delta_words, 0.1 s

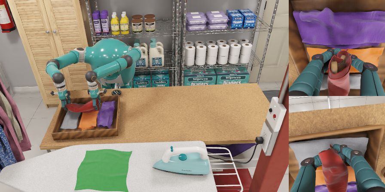R -583 1035 1357, 0 100 1, 4 -1 100, 1, tips 0 -16 144, 12 -2 146, -12 7 145. L -376 1034 1355, 0 100 0, -4 0 -100, 6, tips 0 25 145, 12 3 145, -12 2 146. Base. Camera 1102, -3 58 81, 100 5 0

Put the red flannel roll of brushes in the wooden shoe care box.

R down 1 close 1t500505498i500495498m500499500 L down 2 close 2t500499500i500500500m500501500 B500500500
